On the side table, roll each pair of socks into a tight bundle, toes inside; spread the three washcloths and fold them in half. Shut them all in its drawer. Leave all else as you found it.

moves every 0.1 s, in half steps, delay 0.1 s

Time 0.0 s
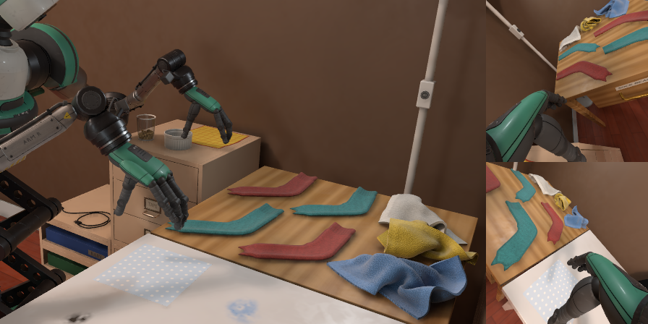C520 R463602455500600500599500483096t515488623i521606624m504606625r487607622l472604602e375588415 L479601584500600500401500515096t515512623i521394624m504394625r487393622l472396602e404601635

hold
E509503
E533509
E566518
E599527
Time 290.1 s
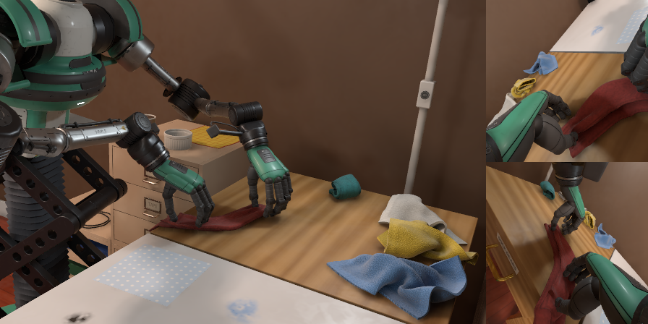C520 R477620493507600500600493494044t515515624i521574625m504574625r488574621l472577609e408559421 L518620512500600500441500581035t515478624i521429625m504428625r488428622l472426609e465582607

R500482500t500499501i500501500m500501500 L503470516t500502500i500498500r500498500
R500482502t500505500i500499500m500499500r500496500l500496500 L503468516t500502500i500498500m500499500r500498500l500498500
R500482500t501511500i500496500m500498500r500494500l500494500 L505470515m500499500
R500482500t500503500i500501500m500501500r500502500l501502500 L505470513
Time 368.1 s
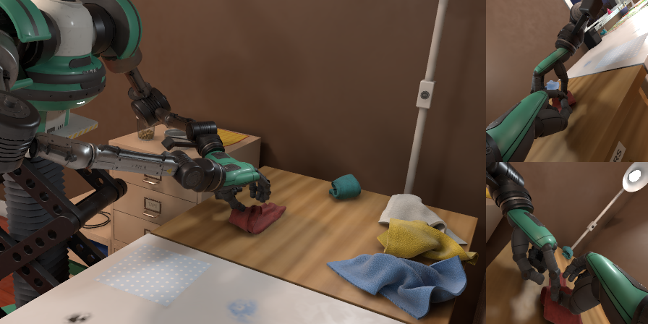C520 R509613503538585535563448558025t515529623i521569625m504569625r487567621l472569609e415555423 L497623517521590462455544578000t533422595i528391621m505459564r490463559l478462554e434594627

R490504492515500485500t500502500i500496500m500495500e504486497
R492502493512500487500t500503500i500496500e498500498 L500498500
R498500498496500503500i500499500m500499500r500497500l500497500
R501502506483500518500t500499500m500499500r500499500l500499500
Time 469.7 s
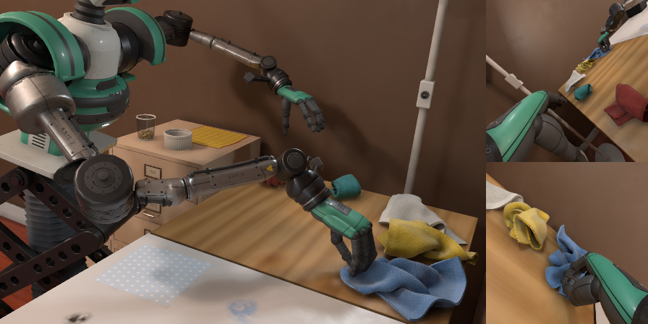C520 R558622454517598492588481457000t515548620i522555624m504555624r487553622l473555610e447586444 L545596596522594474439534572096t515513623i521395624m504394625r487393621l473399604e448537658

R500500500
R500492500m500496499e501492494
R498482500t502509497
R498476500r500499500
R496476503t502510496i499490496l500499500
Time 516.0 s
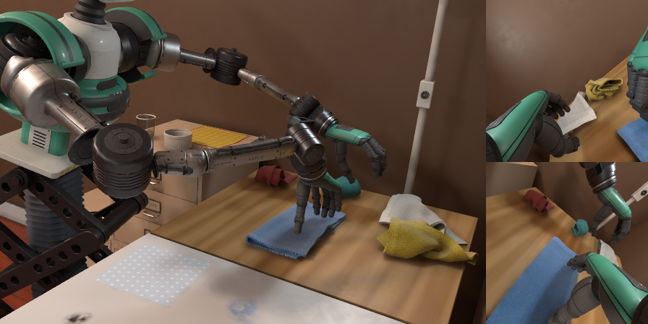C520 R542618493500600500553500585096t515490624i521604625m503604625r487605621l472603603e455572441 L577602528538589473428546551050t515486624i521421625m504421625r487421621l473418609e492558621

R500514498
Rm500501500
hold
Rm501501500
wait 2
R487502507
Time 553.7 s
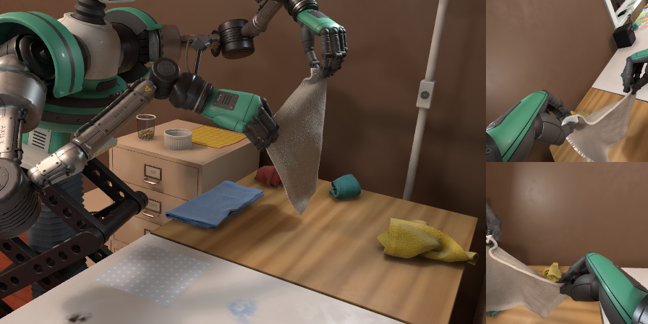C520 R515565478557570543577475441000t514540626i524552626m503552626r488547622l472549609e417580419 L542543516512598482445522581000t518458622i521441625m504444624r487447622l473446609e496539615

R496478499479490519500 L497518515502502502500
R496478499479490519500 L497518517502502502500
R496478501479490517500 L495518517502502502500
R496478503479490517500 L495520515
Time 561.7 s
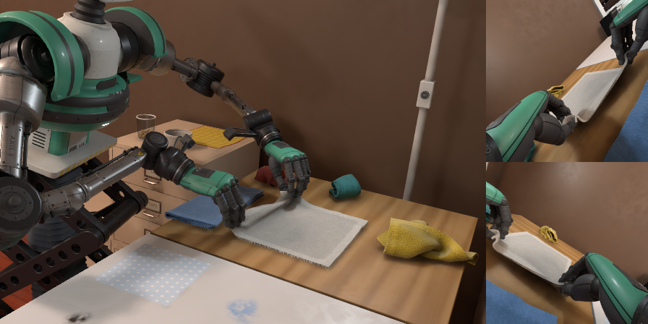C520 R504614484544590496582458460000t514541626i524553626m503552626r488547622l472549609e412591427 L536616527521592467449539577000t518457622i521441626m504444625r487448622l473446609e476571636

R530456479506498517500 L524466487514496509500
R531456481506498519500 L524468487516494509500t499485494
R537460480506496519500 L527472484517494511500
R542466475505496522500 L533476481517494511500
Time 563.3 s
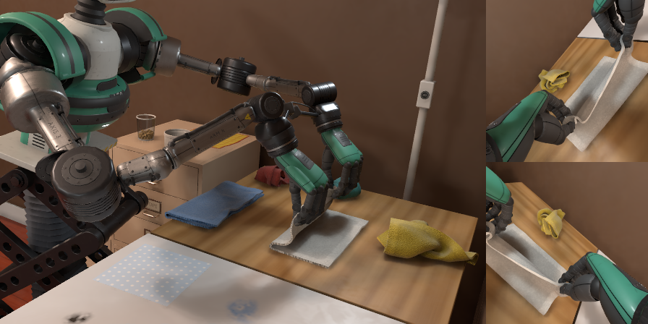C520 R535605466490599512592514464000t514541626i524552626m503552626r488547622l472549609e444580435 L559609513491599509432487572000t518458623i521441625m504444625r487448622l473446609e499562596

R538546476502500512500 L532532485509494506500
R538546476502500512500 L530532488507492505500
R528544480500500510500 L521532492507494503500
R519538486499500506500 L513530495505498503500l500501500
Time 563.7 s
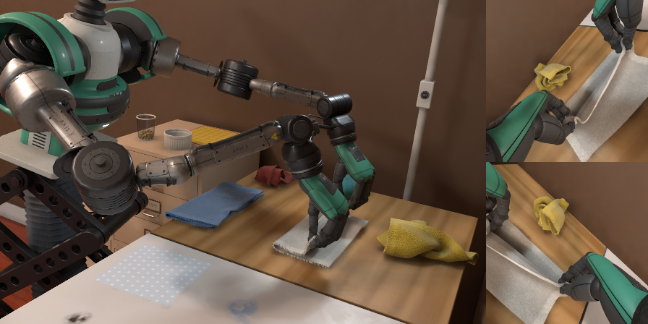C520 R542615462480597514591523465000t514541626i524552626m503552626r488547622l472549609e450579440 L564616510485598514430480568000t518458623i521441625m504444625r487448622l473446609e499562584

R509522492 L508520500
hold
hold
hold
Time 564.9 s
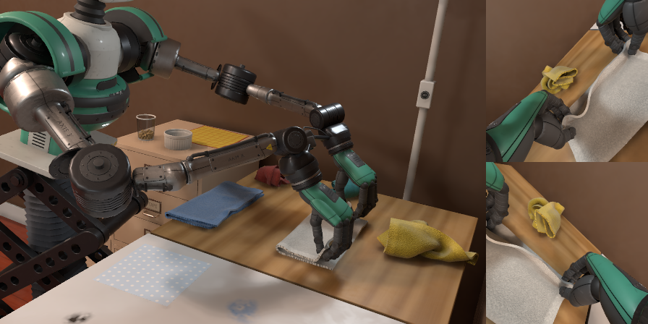C520 R546617461495600503593506463003t515538624i521556626m504556626r488555621l472558609e447580438 L567618508498600502424498565015t515469624i521439625m504438625r487438622l473438609e498565589

R504496501492502481500t500494500i500506500m500506500r500507500l500506500 L504498497487494484500t500505500i500494500m500494500r500494500l500493500
R502496500491502477500r500504500 L504496497486494481500t500501500i500498500m500498500r500498500l500498500
R500494500489502478500t500491500i500508500m500509500r500509500l500509500 L502496498486494481500t500506500i500494500m500494500r500494500l500494500e492512532
R500496500489502478500t500497500i500502500m500502500r500503500l500503500 L502496498484494481500t500502500i500498500m500498500r500498500l500498500
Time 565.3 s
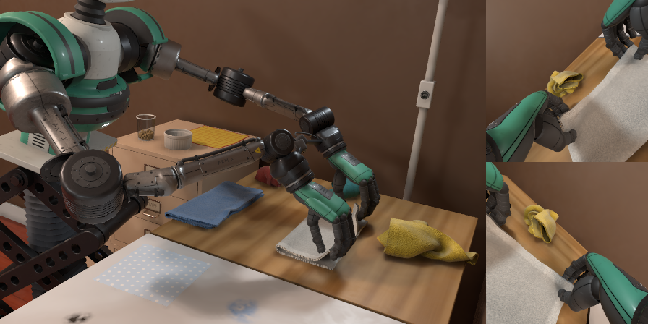C520 R547616460512599495592487462017t515531624i521563625m504563625r488563621l472565609e442583436 L569617507513599491422516561026t515473624i521433625m504433625r487433622l473431609e496569597

R502496500491502475500t500493500i500506500m500506500r500507500l500506500 L502498498483494479500t500506500i500494500m500494500r500494500l500494500
R502496500491502475500t500497500i500503500m500502500r500503500l500503500 L504496497483492479500t500502500i500499500m500499500r500498500l500498500
R502494502491502475500t500492500i500508500m500508500r500508500l501508500 L502496498484492481500t501507500i500494500m500494500r500493500l500494500
R502496500491502477500t500498500i500502500m500502500r500502500l501503500 L504496497486494481500t501502500i500499500m500499500r500498500l500498500
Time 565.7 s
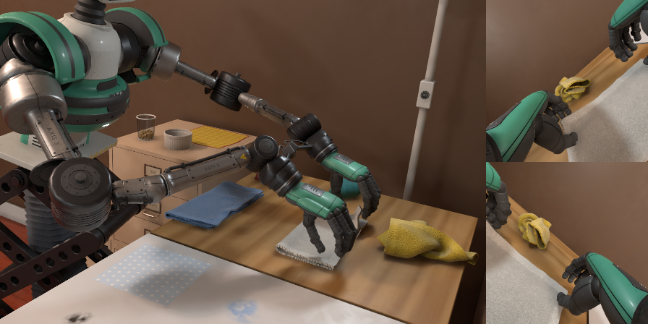C520 R549615460529595487587468462029t515525624i521569625m504569625r487570621l472572609e438586435 L570616506528594480423534554035t515478624i521428625m504428625r487427622l472425609e493574601

R509498496492502483500t500493500i500507500m500507500r500506500l500506500 L513498493488494484500t500504500i500496500m500496500r500496500l500496500
R517500492496502489500t500497500i500502500m500502500r500502500l500502500 L522498487492494489500i500498500r500499500l500499500
R520498490496502491500t500495500i500505500m500505500r500505500l500505500 L525500484494494493500t500503500i500497500m500497500r500498500l500498500
R520498490496502493500i500502500m500502500r500502500l500502500 L526500486496494493500
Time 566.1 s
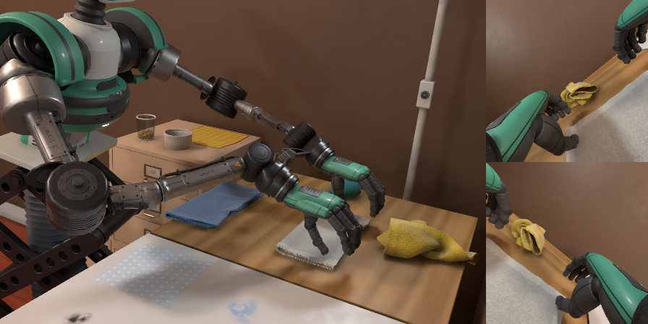C520 R551615459537591483583459462039t515520624i521574625m504574625r487574622l472576609e437588435 L574616504537590476424544548042t515482624i521425625m504425625r487424622l472422609e492578600

R519498492496500493500i500503500m500503500r500502500l500503500 L525498484496494491500l500498500
R519494492496500491500r500501500l500501500 L524494487496494491500r500499500
R511476494e507488496 L517474494497496495500e506490491
R503456495 L513452501
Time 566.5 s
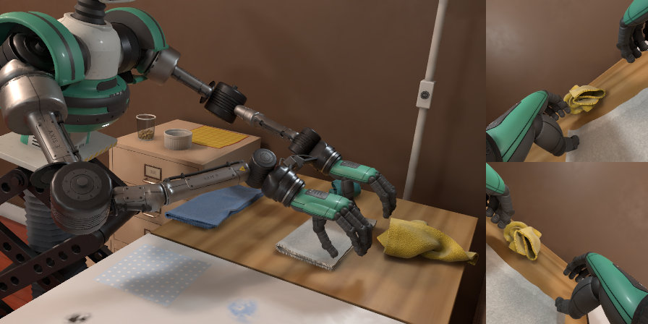C520 R556614457543588480580453463045t515517624i521577625m504577625r487577622l472579609e439588437 L579615501542587475425549544045t515483624i521423625m504423625r487423622l472421609e491580594

R500444498 L510442508
R498448502 L506446507
R498468500 L505466503
R500488500
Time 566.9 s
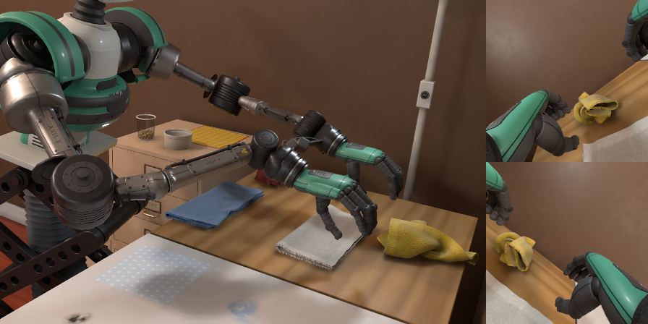C520 R556603456543588480580453463045t515517624i521577625m504577625r487577622l472579609e440584435 L581604502543587475425550543045t515483624i521423625m504423625r487423622l472421609e494575596

L500500500
hold
hold
hold
R485498497501488504500t500496500i500503500m500503499r500504500l500504500
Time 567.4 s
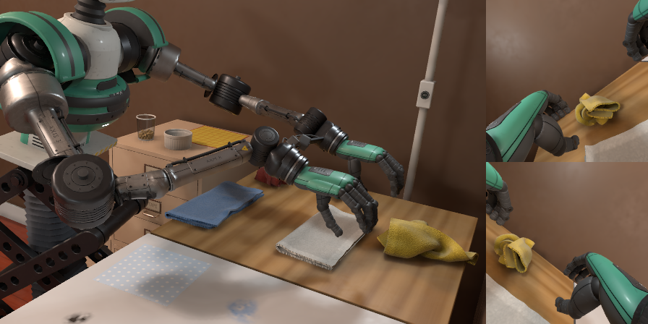C520 R556603456543588480580453463045t515517624i521577625m504577625r487577622l472579609e440584435 L581603502543587475425550544045t515483624i521423625m504423625r487423622l472421609e494574596

R470496494500476510500t500497500m500503499r500503500l500503500
R463494489501470512500t500493500i500506500m500506500r500506500l500506500
R463494491501468512500t500497500i500502500m500502500r500502500l500502500
R466494493501468512500t501493500i500506500m500506500r500507500l500506500
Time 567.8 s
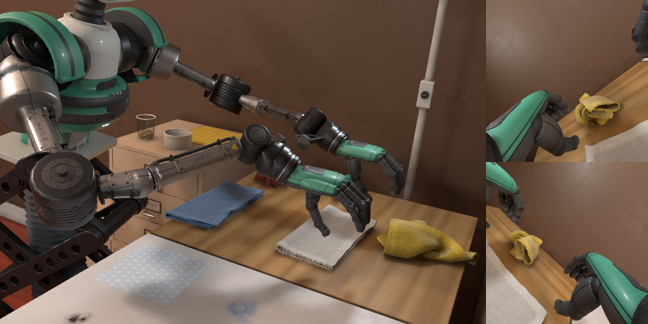C520 R549602455539591489589459480055t514512624i521582625m504582625r487582622l472585609e433580427 L581603502543587475425550544045t515483624i521423625m504423625r487423622l472421609e494574596

R468492492501468512500t501498500i500502500m500502500r500502500l500502500 L500500498500500498500t500499500i500501500r500502500l500502500
R468492492502470512500t500493500i500507500m500507500r500507500l501502500 L496504489494506491500t500494500i500503500m500502500
R468494492502472512500t500499500i500501500m500501500r500501500l500501500e473464469 L489508478486510482500t500497500r500502500
R468496492500472510500t500494500i500506500m500506500r500506500l500506498 L486512474483514477500t500495500i500503500r500502500l500502500
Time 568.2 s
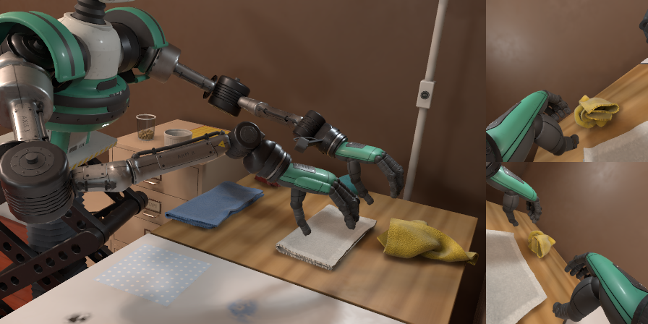C520 R543601454534594497594466499065t515507624i521587625m504587625r487588622l473588609e428575421 L581604501546584471429554544041t515480625i521425625m504424625r487424622l472422609e494575596

R470494494500472510500t500498500i500501500m500502500r500501500l500503499 L486512472483514477500t501490498i500506499m500504499r500503500l500503500
R470494494502472512500t500493500i500507500m500507500r500507500l500506498 L488512472483514477500t500499500i500501500m500501500
R470494494502472512500t500498500i500501500m500501500r500501500l500502499 L488512472481514477500t500495499i500504500m500503500r500503500l500503500
R468494492501470512500t500494500i500506500m500506500r500506500l500506498 L488512472483514477500t499503501i500500501
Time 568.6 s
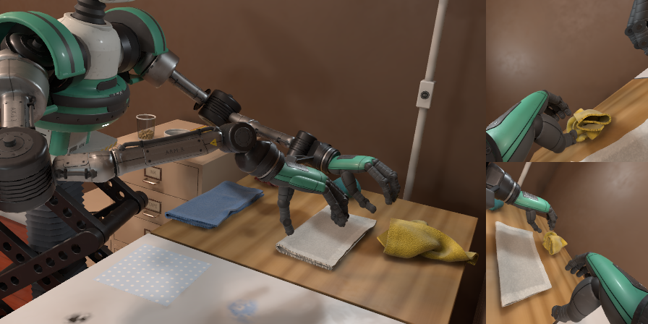C520 R536600453526596503595474518075t515502624i521592625m504592625r487592622l473593608e423569416 L579606494556570456444571543032t516475624i521429625m504427625r487427622l472425609e488586594

R470494494500472510500t500493500i500507500m500507500r500507500l499507497 L488512474485514479500t500498500i500502500m500501500
R483496497501484506500l499507497 L493510485489508486500t500503501i500499500m500501500
R494498499 Lt500502500
hold
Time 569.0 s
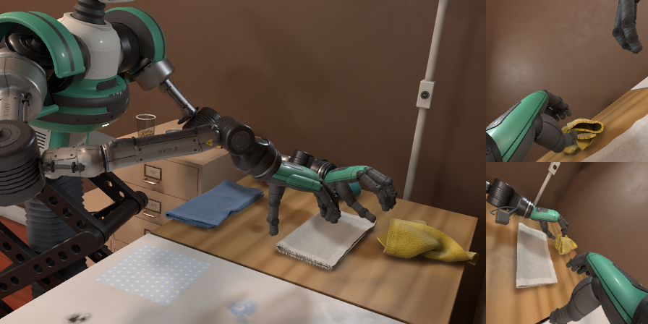C520 R531599452520598507592479533089t515495624i521599625m504599625r487599622l472599605e420566414 L577608490560559446456581539031t515475624i521430625m504429625r487429622l472427609e478597584

hold
L510502490500500498500
L521504481497500496500
L526502476
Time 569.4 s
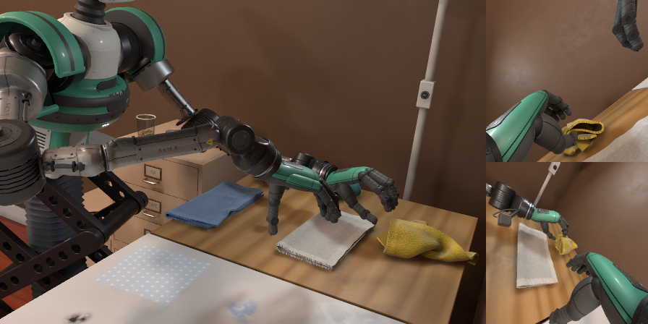C520 R531599453520598507592479533090t515494624i521599625m504599625r487600622l472599605e420565414 L579608488561557445457582539033t515477624i521429626m504429625r487429622l472427609e477597579

L524504477497500496500
L523502481
L521502483
L522496487
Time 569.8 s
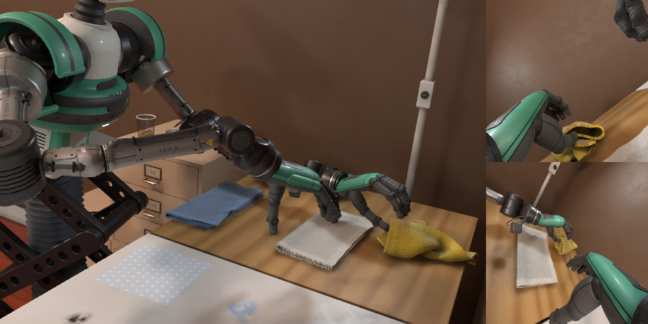C520 R531599453520598507592479533090t515494624i521599625m504599625r487600622l472599605e420565414 L585609484561556444459583537033t515477624i521429626m504429625r487429622l472427609e478593568

L518498488
L511498492
hold
hold
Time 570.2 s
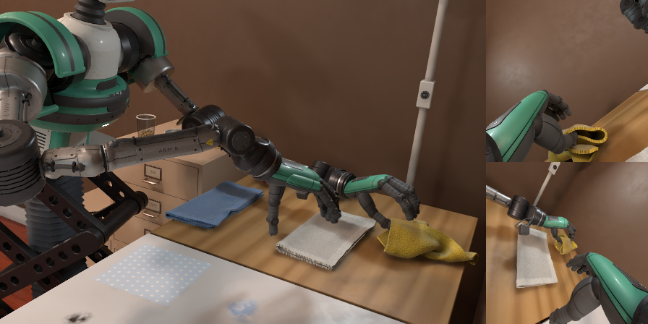C520 R531599453520598507592479533090t515494624i521599625m504599625r487600622l472599605e420565414 L587609482561556444459583538033t515477624i521429626m504429625r487429622l472427609e480589564

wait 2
Lt500498500i500503500m500502500r500502500l500503500
Lt500495499i500503499m500501500r500506500l500506500
Lt500498500i500502500m500502500r500502500l500502500
L498500502t500495499i500503499r500505500l500504500
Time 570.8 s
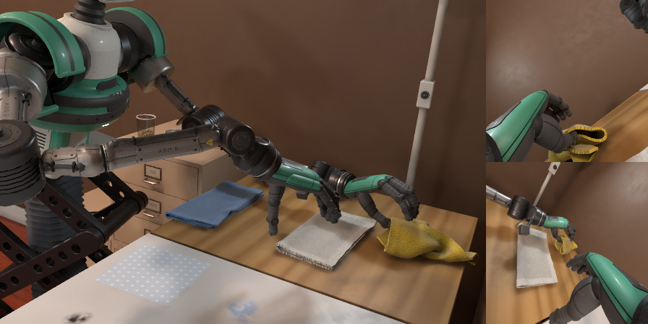C520 R531599453520598507592479533090t515494624i521599625m504599625r487600622l472599605e420565414 L587609482561556444458583537028t515474624i521432625m504430625r487433622l472431609e480589564

Lt501490498i500505499m500503499
Lt500501500i500499500m501500500r500501500l501501500
Lt500497500i500502500m500502500r500502500l501503500
Lt499504502i500499501m500501501r500498500l500499500
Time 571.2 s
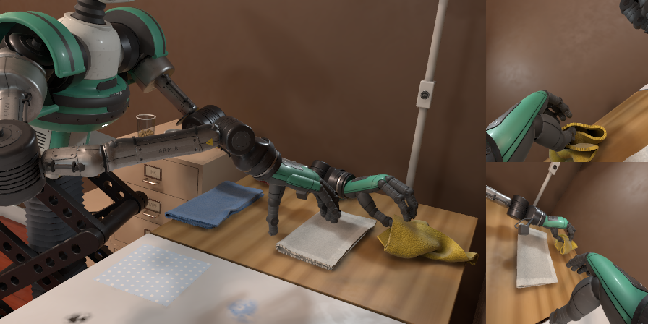C520 R531599453520598507592479533090t515494624i521599625m504599625r487600622l472599605e420565414 L587609482561556444459583537022t516470623i521434625m504432625r487435622l472433609e480590565

Lt500497500i500501500m500501500r500502500l500502500
Lt501489497i500506499m500503499r500503500l500503500
Lt500500501i500502500m500503500r500501500l500501500
L498500500t500501500i500499500m500501500r500502500l500502500
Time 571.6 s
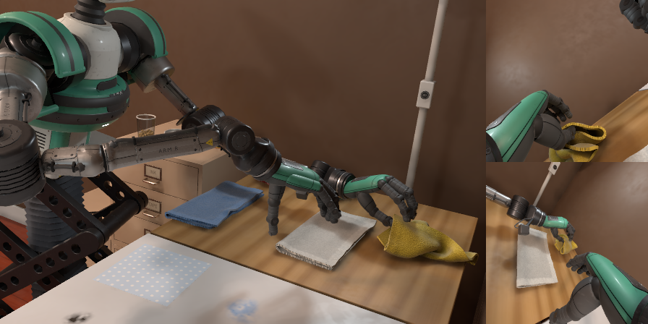C520 R531599453520598507592479533090t515494624i521599625m504599625r487600622l472599605e420565414 L587609482561556444458583537013t516464623i521438624m504435625r487437622l472436609e480590564

L498500502t500497500i500501500m500501500r500502500l500502500e504500509
L498502502t500501500i500502500m500503500r500501500l500501500e504500511
Lt500496499m500501500r500502500l500502500
Lt499503501i500499501m500501501r500499500l500499500
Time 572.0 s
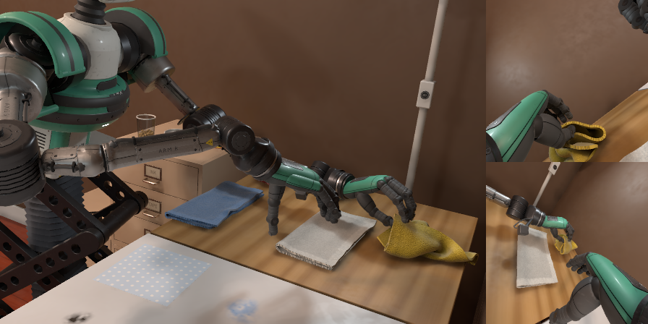C520 R531599453520598507592479533090t515494624i521599625m504599625r487600622l472599605e420566414 L587610482561556444458583538012t516465623i521439625m504437625r487439622l472437609e480590566

Lt500499500i499500500m501500500r500503500l500503500
Lt500493498i500504499m500502499
L502500502t500498501i500505500m500505500
Lt500499500i500501500m500501500r500502500l500502500
L502500500t501494498i500503499m500503499r500503500l500502500
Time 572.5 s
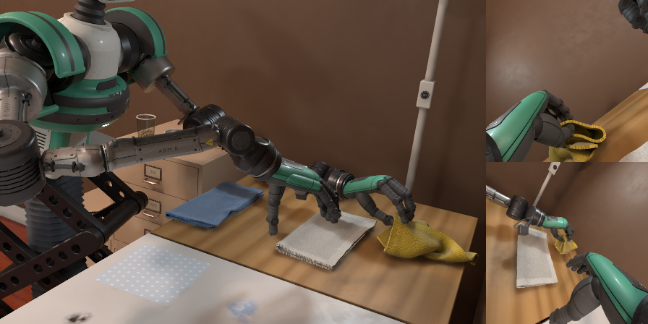C520 R531599453520598507592479533090t515494624i521599625m504599625r487600622l472599605e420566414 L587610482561556444459583538006t515461623i521441625m504439625r487442622l472440609e481590566

Lt502483494i499509497m500505498r500504500l500504500
L502500500t502483493i500510497m500506498e504494501
Le505494503
Lt501485494
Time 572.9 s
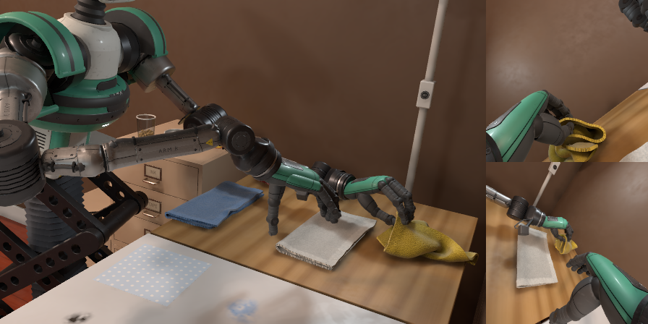C520 R531599453520598507592479533090t515494624i521599625m504599625r487600622l472599605e420565414 L587610482561556444459583538000t516458622i521442625m504445623r487446622l472444609e481589566

hold
Lt501485494r500501500
Li499511496m500503499l500501500
hold
Lr500501500
hold
L500490500
L500474500503500504500
